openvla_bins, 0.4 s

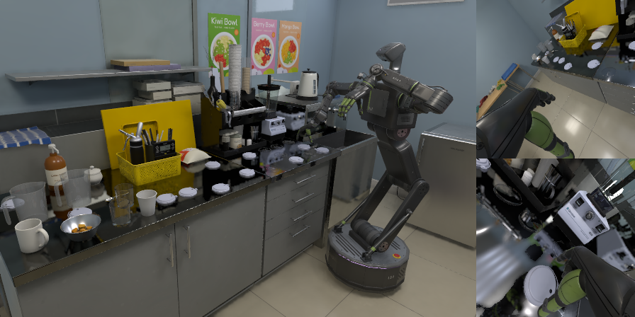R 474 -133 2351, 3 91 42, -80 -23 56, 66, tips 15 -9 124, 15 102 125, 6 44 74, -10 40 66, -21 39 59. L 545 -218 1591, -2 94 34, 96 -8 26, 96, tips 15 12 123, 21 -106 124, 4 -106 125, -13 -107 122, -28 -104 102. Base. Camera 707, 2 -94 -33

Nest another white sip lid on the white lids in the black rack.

129 145 134 128 128 128 191 128 125 127 128 130 127 128 128 128 128 128 128 128 128 128 128 128 128 128 128 128 255 128 128 128 128 128 128 128 128 128 128 128 128 128 128 128 128 128 128
